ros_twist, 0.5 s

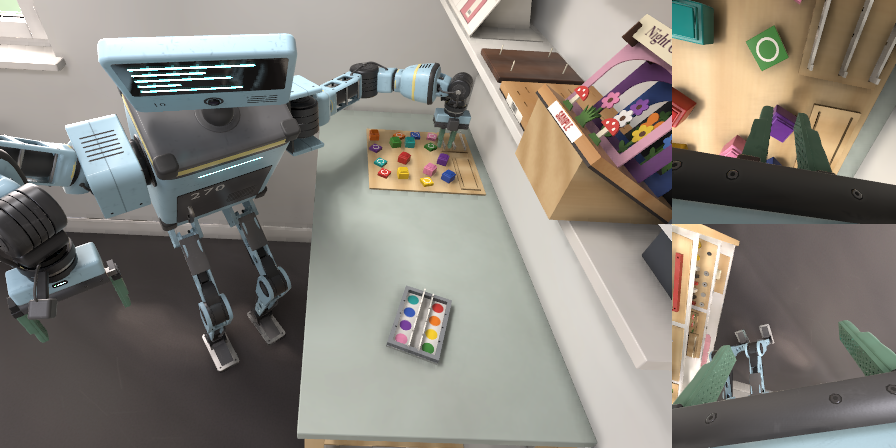R 466 -372 271, 0 0 -100, 0 -100 0, 110. L 195 758 67, 0 -1 -100, 60 80 -1, 24. Base. Camera 982 -276 856, -57 43 -70, 56 83 5

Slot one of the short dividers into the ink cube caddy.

right_twist: {linear: {x: 0.000, y: 0.000, z: 0.000}, angular: {x: 0.00, y: 0.00, z: 0.00}}
right_gripper: {position: 0.110}
left_twist: {linear: {x: -0.092, y: 0.104, z: -0.028}, angular: {x: 0.00, y: 0.00, z: 0.05}}
left_gripper: {position: 0.024}
cmd_vel: {linear: {x: 0.000, y: 0.000}, angular: {z: 0.000}}
